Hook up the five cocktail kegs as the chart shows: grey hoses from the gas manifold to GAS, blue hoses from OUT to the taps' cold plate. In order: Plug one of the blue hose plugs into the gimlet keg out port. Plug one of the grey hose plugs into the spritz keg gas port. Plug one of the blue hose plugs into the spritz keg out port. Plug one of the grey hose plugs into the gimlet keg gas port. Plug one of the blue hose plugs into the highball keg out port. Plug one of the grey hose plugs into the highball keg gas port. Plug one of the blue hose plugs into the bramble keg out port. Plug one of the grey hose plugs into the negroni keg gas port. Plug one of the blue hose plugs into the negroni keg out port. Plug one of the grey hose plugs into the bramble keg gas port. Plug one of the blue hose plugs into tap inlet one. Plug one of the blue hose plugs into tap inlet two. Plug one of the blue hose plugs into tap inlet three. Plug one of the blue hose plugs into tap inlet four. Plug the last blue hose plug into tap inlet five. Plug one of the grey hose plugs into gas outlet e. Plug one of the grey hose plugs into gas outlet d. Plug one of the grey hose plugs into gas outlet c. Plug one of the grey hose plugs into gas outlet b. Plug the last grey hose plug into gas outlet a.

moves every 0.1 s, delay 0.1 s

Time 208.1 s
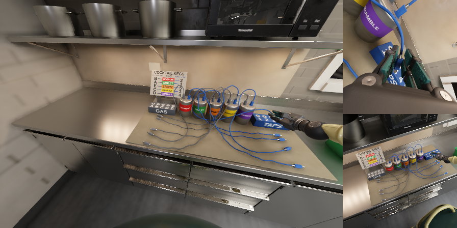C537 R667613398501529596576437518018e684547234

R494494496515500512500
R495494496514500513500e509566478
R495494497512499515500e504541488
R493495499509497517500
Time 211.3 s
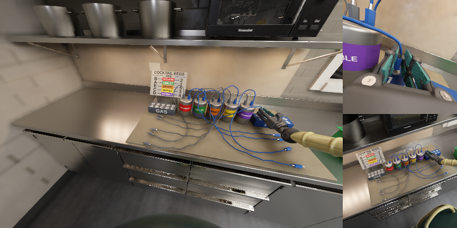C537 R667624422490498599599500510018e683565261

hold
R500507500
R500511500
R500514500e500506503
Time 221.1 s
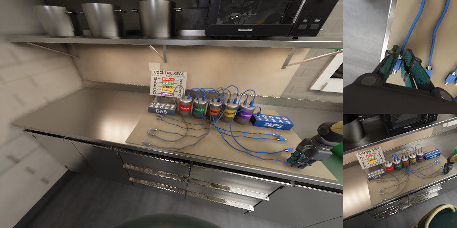C537 R665637334502600504522496597018e642486256

R501473513510514494500e471475500
R502478513510514495500e471479505
R502482514511514496500e471482508
R502484516512515496500e471484512
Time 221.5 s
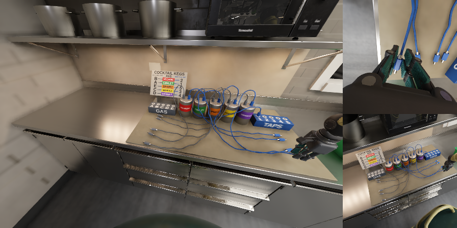C537 R666626339512598518540479589018e630477257

R501487516513514496500
R501489516513514497500
R501491517514513498500
R502492518514513498500
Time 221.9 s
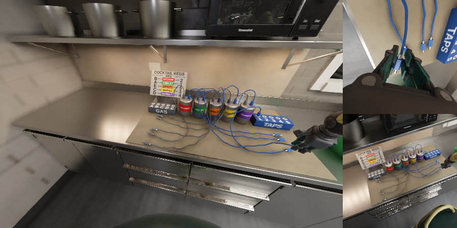C537 R666621346521592532556461573018e618472264

R502493517514512498500
R501493517515512499500
R501494517516512500500
R502494517516511501500
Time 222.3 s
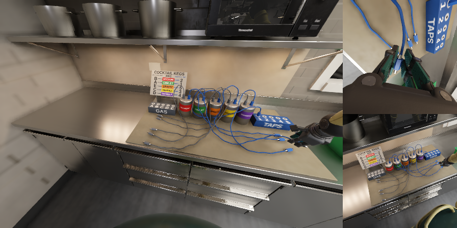C537 R667618354530583547567447551018e610471273

R502495518516510501500
R502495518516509502500e498504512
R501495518516509503500e504506509
R501495518517508503500
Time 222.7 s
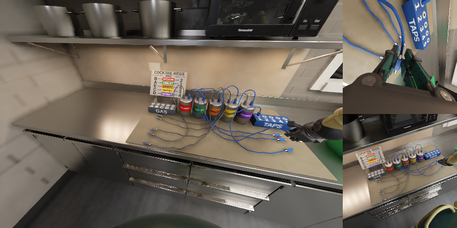C537 R668616361535572560575440528018e609472278

R502495518518507504500
R502496519518507505500
R502496520518506505500
R501496520518504505500e531516494
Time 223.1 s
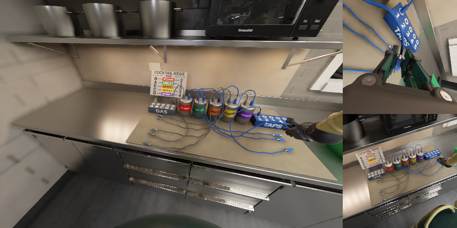C537 R669614370538557573581441503018e618477277

R501496520518503506500
R501496521518502508500
R502497522517501509500
R502497522517500509500e545530484
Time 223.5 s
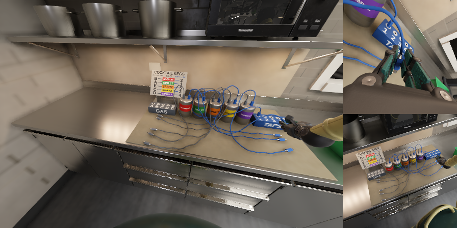C537 R670612379537541583586452485018e635486272

R502497524517499509500
R501497525517498509500
R503498526517497510500
R504499527517497511500e543547487
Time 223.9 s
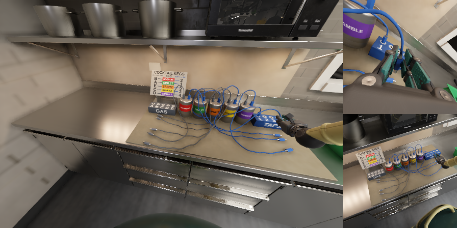C537 R670612389532524592592469476018e654502266

R505500531516496511500e538550492
R505501535515495510500e534552497
R506505537513495509500e529553503
R506508537511495509500e529559502
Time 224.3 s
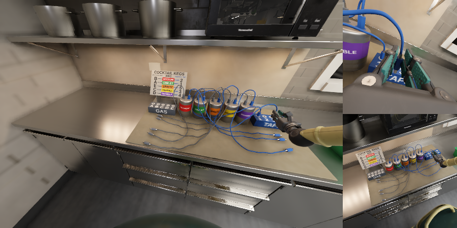C537 R673612403524508597597489477018e668523266

R506511534508496506500e527560499
R506511527505498503500e521552499
R504510519502499502500e512536502
R501507513e505521504
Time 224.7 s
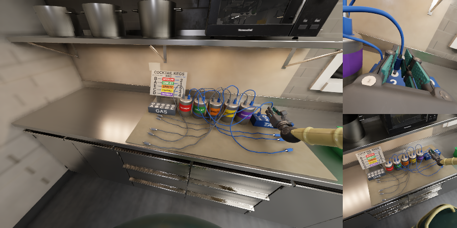C537 R675618417521500598598500479018e675544267

R499504507
R497500503500499499500
hold
R498499500
